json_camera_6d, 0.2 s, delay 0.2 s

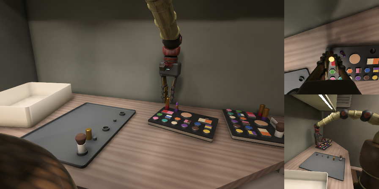R 128 21 830, -2 95 31, 87 17 -47, 17. Base. Camera 350, 2 -95 -31
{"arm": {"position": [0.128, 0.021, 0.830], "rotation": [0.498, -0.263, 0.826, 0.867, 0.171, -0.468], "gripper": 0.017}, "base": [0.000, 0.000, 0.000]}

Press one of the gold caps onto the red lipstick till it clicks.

{"arm": {"position": [0.127, 0.029, 0.832], "rotation": [0.498, -0.258, 0.828, 0.867, 0.172, -0.468], "gripper": 0.000}, "base": [0.000, 0.000, 0.000]}
